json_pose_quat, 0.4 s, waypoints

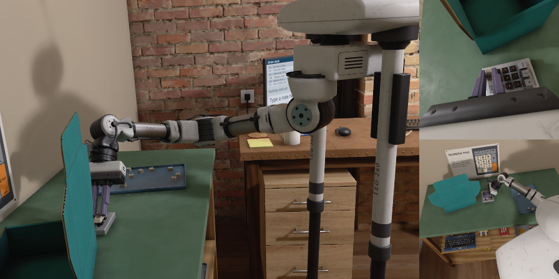R 827 8 52, 21 61 -76, 94 -35 -2, 14. Base. Camera 832 965 475, -29 -92 -27, -95 31 -5
{"arm": {"position": [0.827, 0.008, 0.052], "rotation": [0.205, -0.772, -0.532, -0.280], "gripper": 0.014}, "base": [0.000, 0.000, 0.000]}

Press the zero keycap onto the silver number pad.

{"arm": {"position": [0.827, 0.008, 0.050], "rotation": [0.204, -0.770, -0.535, -0.282], "gripper": 0.000}}
